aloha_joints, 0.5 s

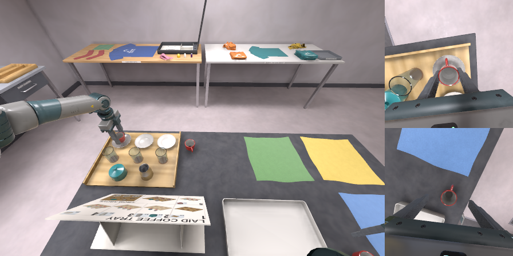R joints 73 130 -111 136 -109 58 -88, 121 -581 83, 0 0 -100, -99 -13 0, 128. L joints 85 44 -109 72 -86 67 -66, 700 385 46, 0 0 -100, 100 -8 0, 56. Torso joints 804. Base. Camera 144 -14 681, 70 -3 -72, -5 -100 -1
[1.489, 0.762, -1.899, 1.259, -1.507, 1.176, -1.158, 0.44, 1.282, 2.264, -1.946, 2.371, -1.902, 1.019, -1.535, 1.00, 0.804, 0.000, 0.000, 0.000]

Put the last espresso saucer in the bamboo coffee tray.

[1.484, 0.762, -1.899, 1.259, -1.509, 1.170, -1.157, 0.40, 1.281, 2.263, -1.946, 2.371, -1.903, 1.020, -1.534, 1.00, 0.804, 0.000, 0.000, 0.000]
